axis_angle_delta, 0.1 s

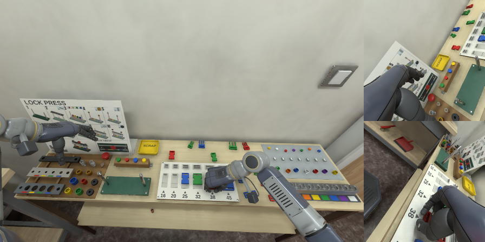R 381 -111 826, 0 0 -100, -1 100 0, 2, tips 17 35 123, 16 59 124, 6 44 69, -10 40 62, -21 39 56. L 409 366 1044, 0 0 -100, -87 50 0, 96, tips 15 12 123, 21 -106 124, 4 -106 125, -13 -107 122, -28 -104 102. Base. Camera 115 5 1482, 71 3 -70, 5 -100 0

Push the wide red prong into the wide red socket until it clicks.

right position: -0.9 0.0 0.2; rotation: -0.21 -0.45 -0.87 0.1; gripper: 0.9; thumb: -0.1 -0.6 0.2; index: -0.1 0.6 0.2; middle: 0.0 0.0 0.2; ring: 0.0 0.0 0.2; little: 0.0 0.1 0.1
left position: -0.1 0.0 0.1; rotation: 0.34 -0.92 0.18 0.1
